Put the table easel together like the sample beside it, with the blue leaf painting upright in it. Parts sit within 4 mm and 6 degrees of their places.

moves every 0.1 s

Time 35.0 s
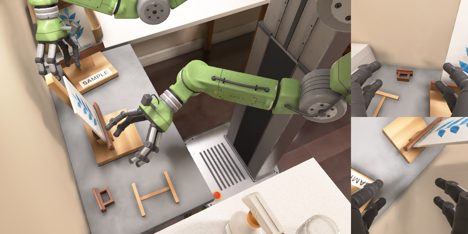C555 R418657406506591458475461411089t518447646i518552647m482552647r482448647e485628445 L470666344430540441439509579104t518564647i518444647m482444647r482555647e588631361

L508513462503494487500t500490500i500512500m500512500r500488500
L496517466506495487500t500491500i500511500m500511500r500495500
L481518471510499488500t500491500i500505500m500505500r500495500
L471518478512504490500t500491500i500504500m500504500r500496500
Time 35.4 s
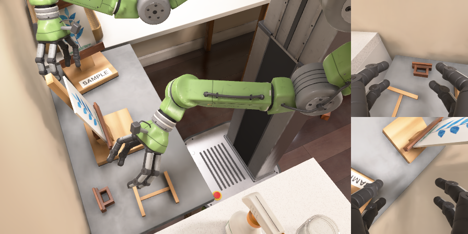C555 R418657406506591459475461411089t518447646i518552647m482552647r482448647e485628445 L469673329443558442437514576078t518551647i518457647m482457647r482545647e582629365

L467517485513508494500t500490500m500502500
L468516491513511498500t500498500i500509499m500509499r500492499
L476512495511511501500t500486498i500526495m500526495r500474495
L485507498507508502500t500498500i500499500m500499500r500501500
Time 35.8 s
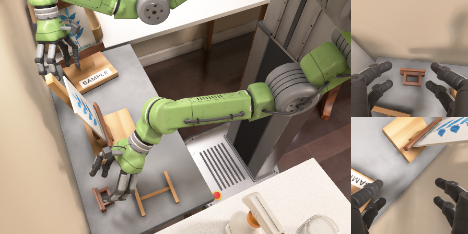C555 R418658406506591459475461411089t518447646i518552647m482552647r482448647e485628445 L456681325439569461449503586060t518542646i518467646m482466646r482534646e569629364

L494503500503504501500t500499500
Lm500486502
hold
hold
